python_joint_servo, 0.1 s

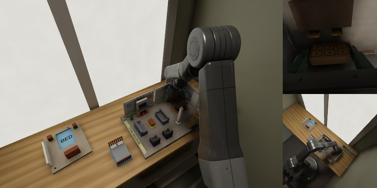R joints 26 51 78 9 38 152, 580 -297 48, 24 -1 -97, 6 100 0, 83. Torso joints 445. Base. Camera 123 221 731, 60 -38 -70, -55 -84 -2
arm.servo_j([0.446, 0.887, 1.358, 0.150, 0.672, 2.645])
arm.gripper.move(0.083)
torso.move(0.445)
base.move(0.000, 0.000, 0.000)

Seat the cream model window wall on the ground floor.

arm.servo_j([0.445, 0.875, 1.359, 0.148, 0.683, 2.648])
